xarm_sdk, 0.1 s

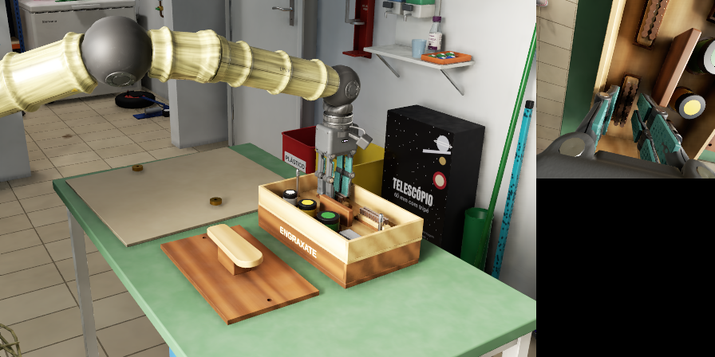R 952 -426 97, -1 0 -100, -99 -13 1, 32. Camera 291 -1533 633, 38 85 -37, 91 -41 0
arm.set_servo_cartesian([951.8, -425.5, 96.8, 179.4, 0.0, -82.4])
arm.set_gripper_position(245)

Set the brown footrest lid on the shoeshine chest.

arm.set_servo_cartesian([946.4, -426.9, 123.1, 179.2, 0.2, -82.4])
